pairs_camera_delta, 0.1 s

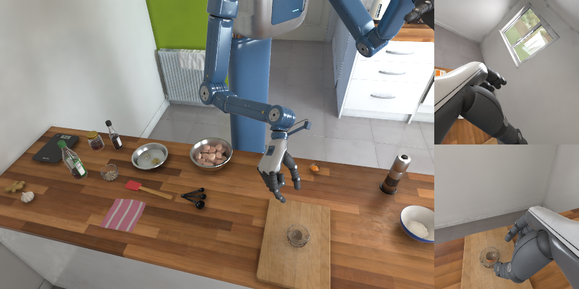R 263 172 1036, 45 87 22, -75 50 -43, 37, tips 21 26 177, 21 107 178, 9 62 106, -14 57 94, -30 55 85. L 642 -341 827, -59 69 -42, -81 -50 31, 136, tips 21 15 175, 30 -148 177, 6 -149 178, -18 -150 173, -40 -147 146. Camera 1064, -7 -73 -68

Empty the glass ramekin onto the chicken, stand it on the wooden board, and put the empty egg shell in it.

done
